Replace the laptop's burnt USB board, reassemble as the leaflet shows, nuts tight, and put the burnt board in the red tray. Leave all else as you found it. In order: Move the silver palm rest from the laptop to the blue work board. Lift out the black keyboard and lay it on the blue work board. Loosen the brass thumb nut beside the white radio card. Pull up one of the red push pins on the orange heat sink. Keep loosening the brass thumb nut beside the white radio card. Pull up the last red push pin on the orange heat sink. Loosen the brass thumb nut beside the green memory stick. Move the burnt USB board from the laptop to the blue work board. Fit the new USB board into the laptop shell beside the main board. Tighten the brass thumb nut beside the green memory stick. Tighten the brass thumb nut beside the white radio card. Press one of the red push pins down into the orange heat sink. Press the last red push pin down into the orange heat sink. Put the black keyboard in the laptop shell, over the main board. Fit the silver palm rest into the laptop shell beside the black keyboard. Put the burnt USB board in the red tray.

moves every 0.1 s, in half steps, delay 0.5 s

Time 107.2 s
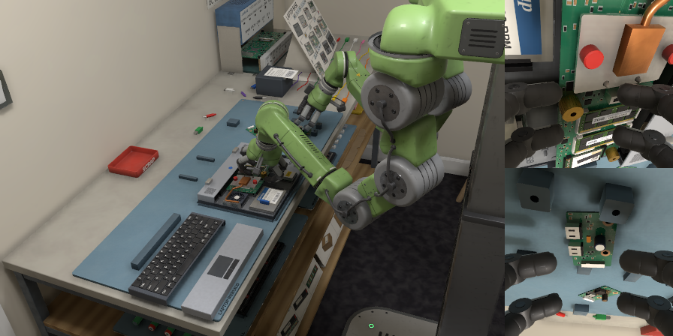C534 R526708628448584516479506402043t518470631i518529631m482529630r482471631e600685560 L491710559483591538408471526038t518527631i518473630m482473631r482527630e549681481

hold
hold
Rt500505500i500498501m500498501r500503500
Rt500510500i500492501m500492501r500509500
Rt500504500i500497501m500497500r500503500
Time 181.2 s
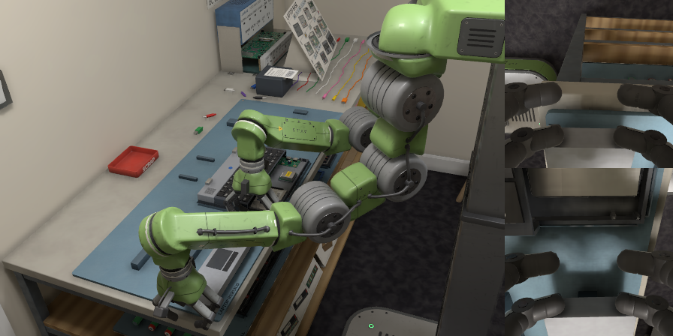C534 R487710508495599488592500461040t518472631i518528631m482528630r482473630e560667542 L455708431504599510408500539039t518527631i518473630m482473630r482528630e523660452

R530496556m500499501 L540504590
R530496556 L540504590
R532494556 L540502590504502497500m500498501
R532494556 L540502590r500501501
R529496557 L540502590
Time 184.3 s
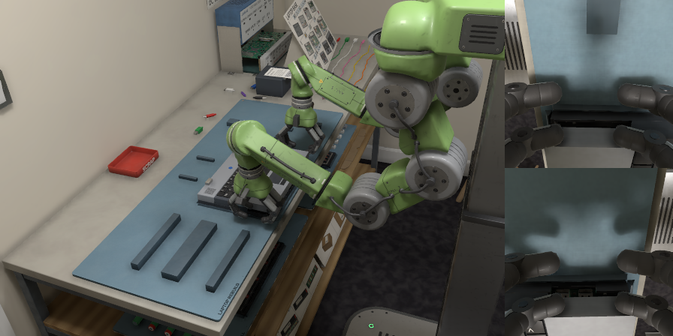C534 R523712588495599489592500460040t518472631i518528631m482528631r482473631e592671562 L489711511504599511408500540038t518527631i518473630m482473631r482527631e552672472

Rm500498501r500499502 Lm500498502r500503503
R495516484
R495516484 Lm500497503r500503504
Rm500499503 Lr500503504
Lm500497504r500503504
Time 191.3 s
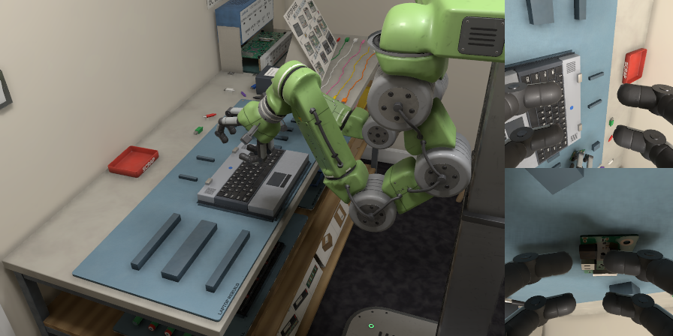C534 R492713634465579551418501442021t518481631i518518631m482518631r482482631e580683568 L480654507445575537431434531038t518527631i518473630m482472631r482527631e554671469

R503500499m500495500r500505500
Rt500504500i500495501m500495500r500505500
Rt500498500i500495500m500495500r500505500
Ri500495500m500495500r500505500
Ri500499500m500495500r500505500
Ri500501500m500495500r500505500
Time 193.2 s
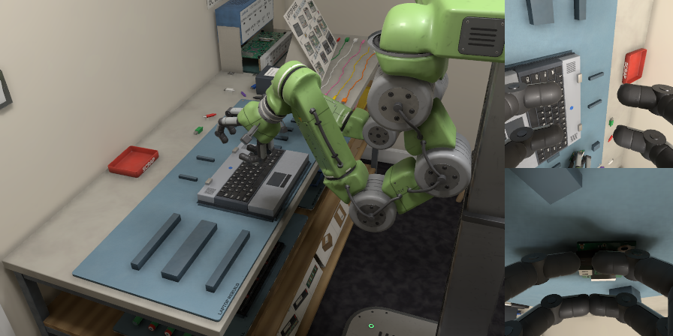C534 R492714634465579551418501442007t518487630i518510630m482506629r482494629e580683568 L480654507445575537431434531038t518527631i518473630m482472631r482527631e554671469

R502472501
R500454500t500508496i500486492m500489494r500511494
R501442498t500505497i500490495m500493496r500507496
R501430498t500504498i500492496m500495497r500505497
R501420498
R503414499t501505497i500491495m500494497r500506497
R502410501t501506497i500490494m500493496r500508496
R500408500t500507496i500489493m500491495r500509495
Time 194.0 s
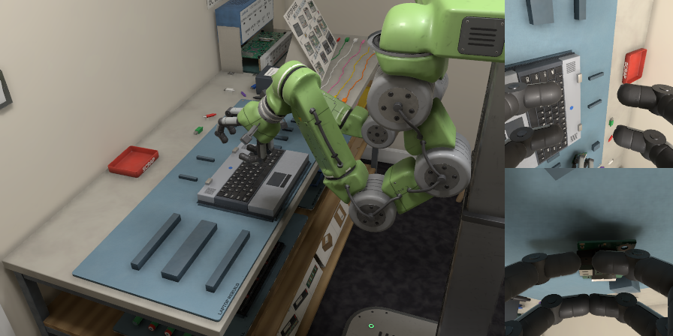C534 R492708635465579551419501442007t518487631i518510630m482506630r482494629e579682569 L480654507445575537431434531038t518527631i518473630m482472631r482527631e554671469

R500410500t500508495i500487492m500490494r500510494
R503418499t500509495i500486492m500489493r500512493
R503428499t500510494i500485491m500487492r500513492
R502446501t500507496i500489494m500491495r500509495
R500464500t500505497i500493496m500495497r500505497
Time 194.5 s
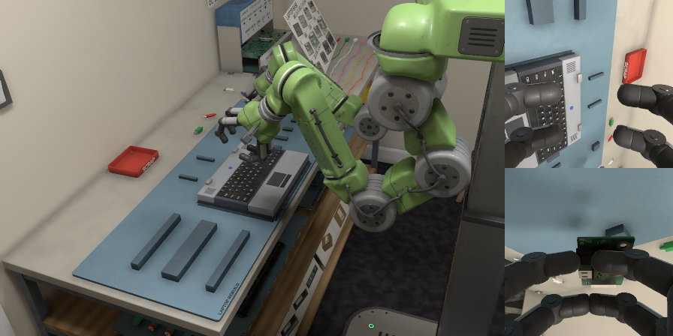C534 R492687634464579551419501442007t519487631i518510631m482506630r482494630e573677572 L480654507445575537431434531038t518527631i518473630m482472631r482527631e554671469

R501480498
hold
hold
hold
hold
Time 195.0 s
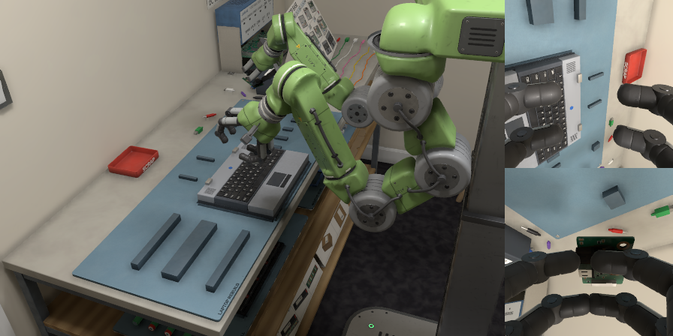C534 R492667634465579551419501442007t519487631i518509631m482506630r482494630e566668576 L480654507445575537431434531038t518527631i518473630m482472631r482527631e554671469

B500501501
B502508510
B505522527
R496498494500500500500 B508536545
B509545557
B509548560
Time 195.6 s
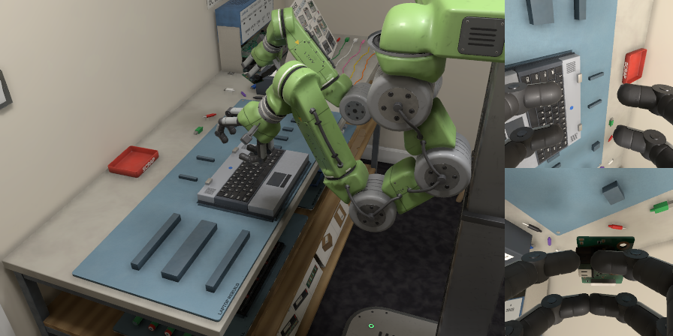C534 R492665634465579551419501442007t519486631i518509631m482506630r482494630e565667576 L480654507445575537431434531038t518527631i518473630m482472631r482527631e554671469

B509545556
B507536544
B504522528
hold
hold
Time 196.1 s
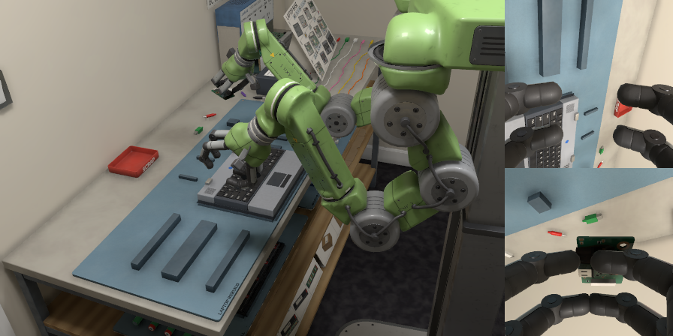C534 R464665604458579544428500431007t519486631i518510631m482506630r482494630e548667560 L471654476440575529427434520038t518527631i518473630m482472631r482527631e551672453

hold
R498500499
hold
hold
hold
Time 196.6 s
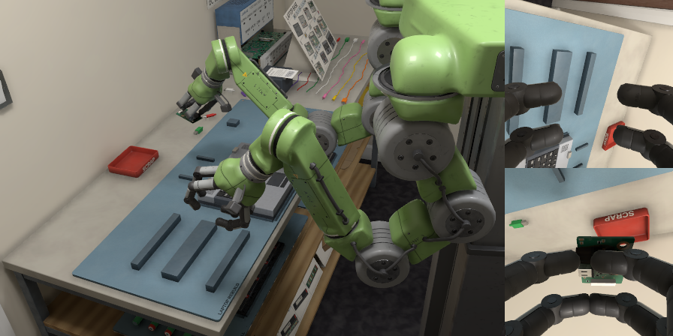C534 R447665576453579540436501423007t519486631i518510631m482506630r482494630e533667539 L469654449437575522426434512038t518527631i518473630m482472631r482527631e550671433

hold
hold
hold
R502502501 L502502501
R501510498i501492495e500510500 L501510498e498512499
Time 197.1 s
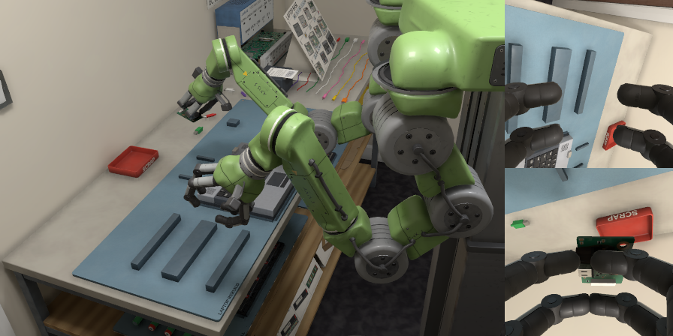C534 R447665576453579540436501423007t519486631i518510631m482506630r482494630e533667539 L468654450437575522426434512038t518527631i518473630m482472631r482527631e550671433

R502522496e498526499 L502524496e497526501
R503536499e498538499 L503538499e500538500
R502546501e503546499 L503548499e503546499
R502550501e503548499 L502550501e503550499
R503548499i501493495e500546500 L502548501e500548500
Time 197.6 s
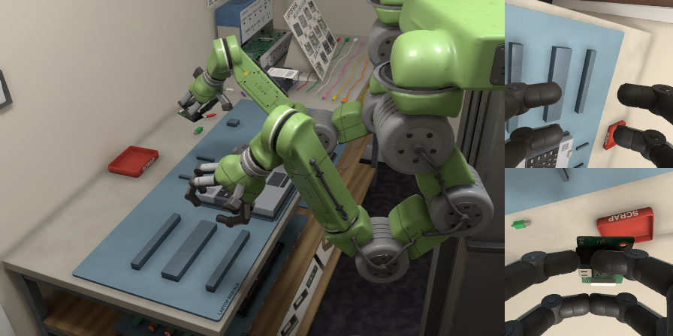C534 R447666577453579540436500423007t519486631i518509631m482506630r482494630e533667539 L468655451437575522426434512038t518527631i518473630m482472631r482527631e550672433

R501544498i501493495e500546500 L503544499e500546500
R501542498i501493495e498544499 L503544499e498544499
R503544499i501492496e500546500 L503546499e500546500
R503544499i501492496e500546500 L501544498e498546499
R503542499i501493496e498544499 L501542498e497544501
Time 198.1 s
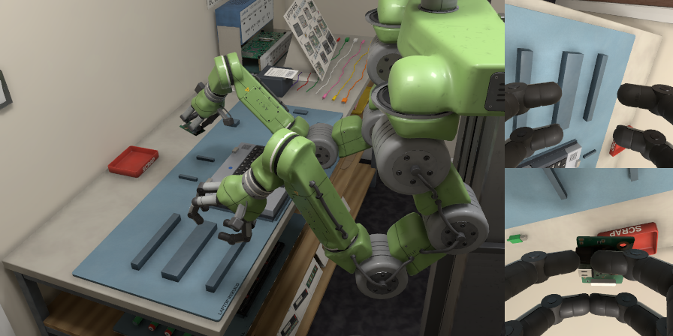C534 R447677577453579540436500423007t519486631i518509631m482506630r482494630e533677539 L468666451437575522426434512038t518527631i518473630m482472631r482527631e551682433

R503536499i501492496e497542501 L502538501e496540500
R503528499i501492496e493536501 L503528499e493532501
R502512501i502492496 L503512499
Ri502492495
Ri502492495
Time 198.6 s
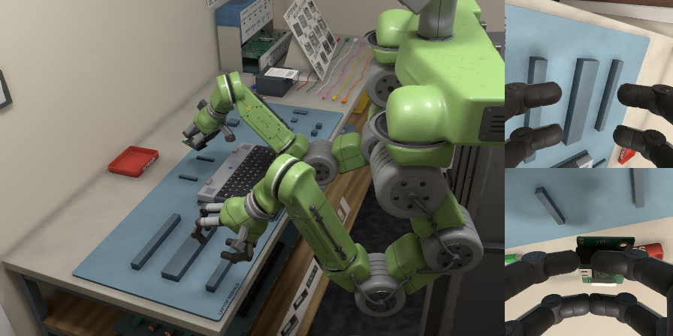C534 R447690577453579540436500423007t519486631i518510631m482506630r482494630e533690539 L468679450437575522426434512038t518527631i518473630m482472631r482527631e551695433

Ri502492495
Ri502493495
R501500498i502493495
R488500501i502493495
R470498505500498500500i502493496
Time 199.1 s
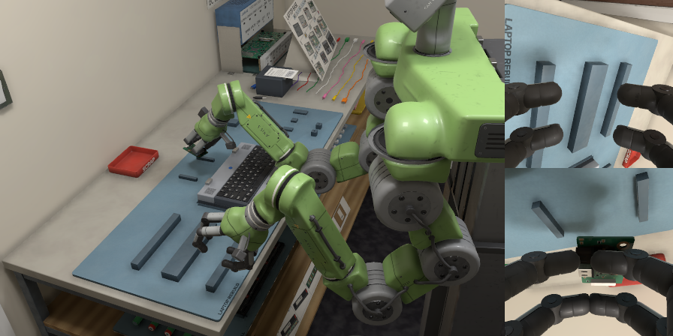C534 R447695577453579540436500423007t519486631i518509631m482506630r482494630e533697539 L468684450437575522426434512038t518527631i518473630m482472631r482527631e550701433

R445498511i502493496
R421498514500496500500i502492495m500494496r500506496
R406498518499494502500t500507496i502490494m500492495r500508495
R399496518501494503500t500508495i502489493m500491494r500509494
R396496519501494503500t500509495i502487493m500489494r500511494
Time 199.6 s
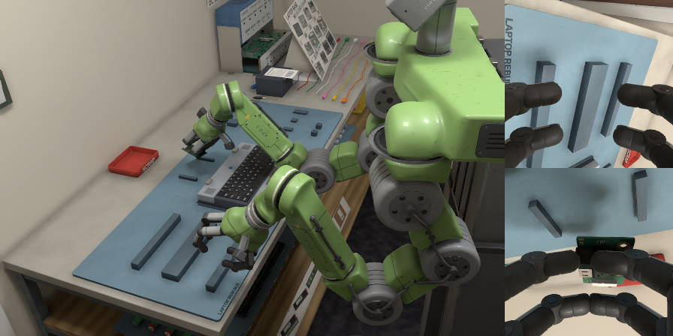C534 R445695577453579540436500423007t519486631i518510630m482506630r482494630e532697540 L469684450437575522426434512038t518527631i518473630m482472631r482527631e550701433

R394496518501492503500t499510494i502486492m500488493r500512493 L503500499
R406506522i502485491m500487492r500513492
R421520527500496504500t500510493i502485490
R444526526i502485490
R468522520i502486490
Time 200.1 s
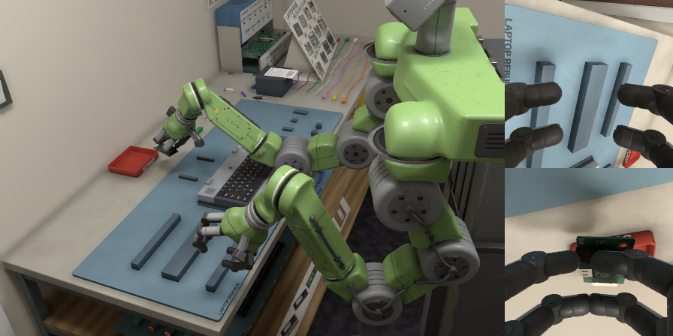C534 R421695582452579538439501421007t519487631i518510630m482506630r482494630e517688543 L468684451437575522426434512038t518527631i518473630m482472631r482527631e550701433

R486514511i502486491
Ri502486491
Rt500509494i502488493m500490493r500510493
R503498499t500506496i502493496m500494496r500506496
Ri502493496m500495497r500505497
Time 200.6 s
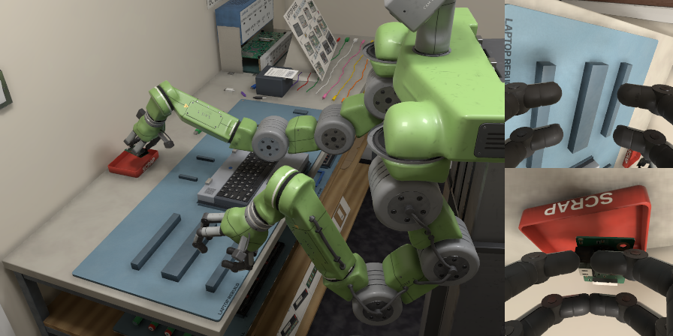C534 R400699588451579536442501419007t519486632i518509630m482506630r482494630e503674548 L468684451437575522426434512038t518527631i518473630m482472631r482527631e550701433

Ri502493496
Ri502493496
R501498498i502493496
Ri502493496
Ri502493496
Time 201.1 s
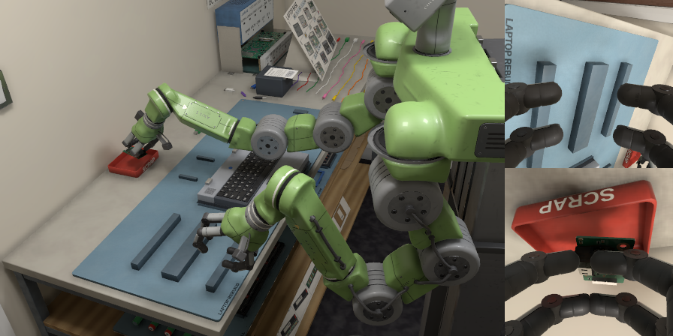C534 R399701589450579536442500419007t519486632i518509630m482506630r482494630e502673548 L468684450437575522426434512038t518527631i518473630m482472631r482527631e550701433

Ri502493496
Ri503493496
R501502503i503493496
R495510509i503493497
R487518516i503493497
R483524521i503493496
R482530522i503492495m500494496r500506496
R488528519500500500500t500507496i503490494m500492495r500508495
R495524511t500508495i503489493m500491494r500509494
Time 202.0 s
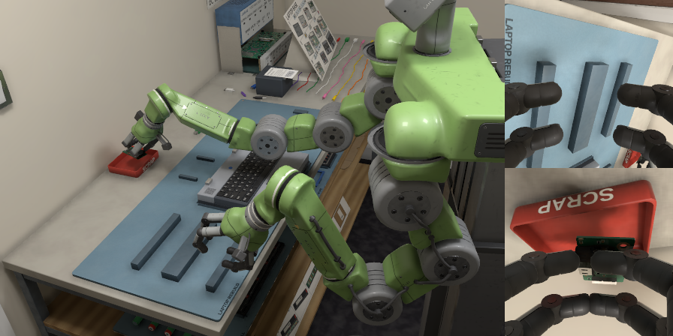C534 R398701589450579536442500419007t519486632i518509630m482506630r482494630e502673548 L468684450437575522426434512038t518527631i518473630m482472631r482527631e550701433

R498520504i503488492m500490494
R503518499t500505497i503492495m500494497r500505497
R503518499i503493495m500495497
R503516499i503493496
Ri503493496
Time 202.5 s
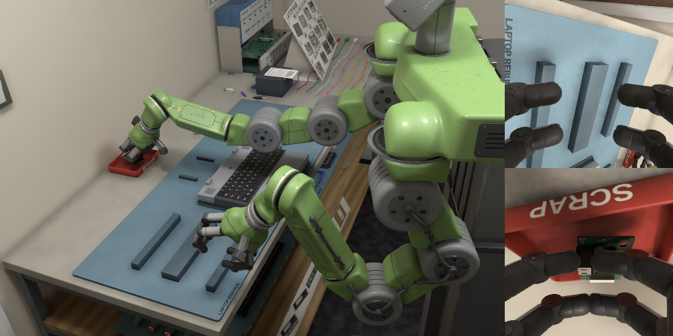C534 R394709594450579536442500419007t519487631i518510631m482506630r482494630e499669551 L468684451437575522426434512038t518527631i518473630m482472631r482527631e550701433

Ri503492496m500494497
Rt499506497i503491495m500493496r500507496
Rt499507496i503489494m500491495r500509495
Rt500505497i502493496m500494497r500506497
Rt500501499i500498499m500498499r500501499
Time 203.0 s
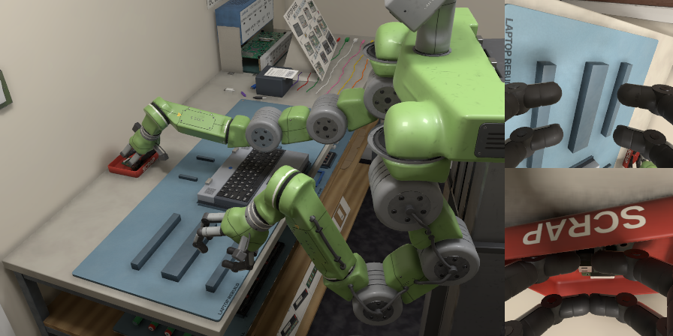C534 R393714595450579536442500419007t519487631i518510631m482506630r482494630e499669551 L468684450437575522426434512038t518527631i518473630m482472631r482527631e550701433

Rt501499500i500501500m500501500r500499500
Rt500498500i500502500m500502500r500498500
Rt500497500i500503500m500502500r500498500
Rt500497500i500503500m500503500r500498500
Rt500494500i500507500m500509500r500491500
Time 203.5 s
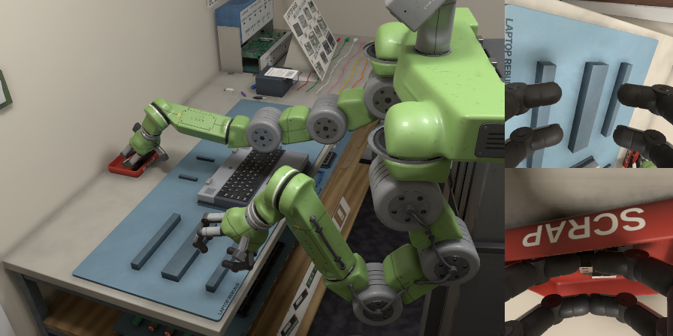C534 R393714595450579536442500419007t518487631i518510631m482506630r482494630e499669551 L468684450437575522426434512038t518527631i518473630m482472631r482527631e550701433

Rt500493500i500508500m500512500r500489500
Rt500495499
hold
hold
hold
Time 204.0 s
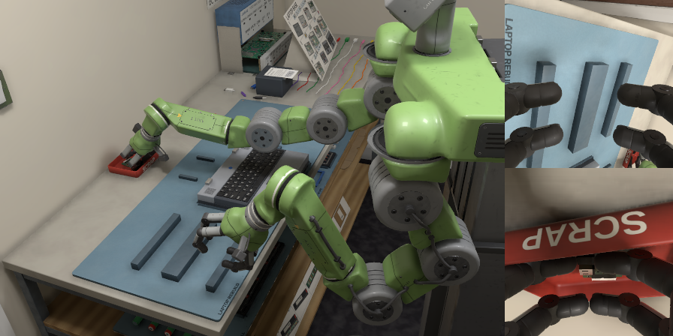C534 R393714595450579536442500419012t518484631i518512630m482508630r482491630e499669551 L468684451437575522426434512038t518527631i518473630m482472631r482527631e550701433

Rt500501501
hold
hold
hold
R503494499
R503482499
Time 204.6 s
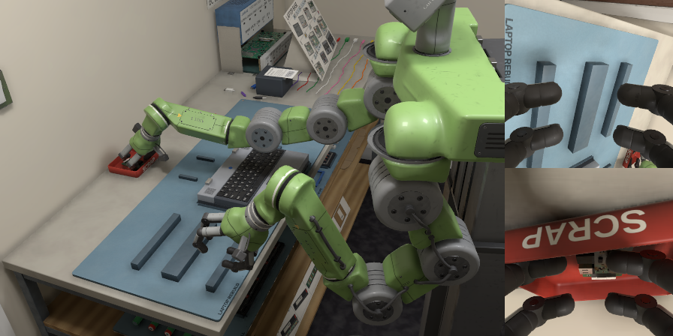C534 R393714595450579536442500419026t518478630i518520631m482520630r482481630e499669551 L468684451437575522426434512038t518527631i518473630m482472631r482527631e550701433

R503468499
R504458497t500502500
R507450495
R516440490t500501500
R523434485
R529432479
R531432478
